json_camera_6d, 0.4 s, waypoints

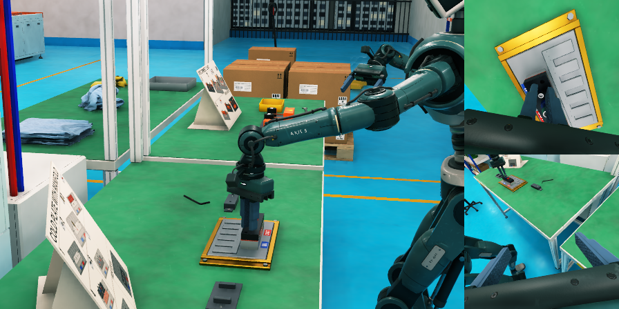R 453 -231 2267, -57 70 -43, -73 -19 66, 110. L 41 167 1515, -2 96 27, -72 -20 67, 15. Base. Camera 626, 2 -97 -26
{"right": {"position": [0.453, -0.231, 2.267], "rotation": [-0.380, -0.692, -0.614, -0.726, -0.189, 0.662], "gripper": 0.110}, "left": {"position": [0.041, 0.167, 1.515], "rotation": [-0.698, 0.180, -0.693, -0.716, -0.198, 0.670], "gripper": 0.015}, "base": [0.000, 0.000, 0.000]}

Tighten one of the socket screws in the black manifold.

{"right": {"position": [0.453, -0.231, 2.267], "rotation": [-0.381, -0.692, -0.614, -0.726, -0.188, 0.662], "gripper": 0.110}, "left": {"position": [0.048, 0.168, 1.513], "rotation": [0.202, 0.260, -0.944, -0.979, 0.036, -0.199], "gripper": 0.015}, "base": [0.000, 0.000, 0.000]}
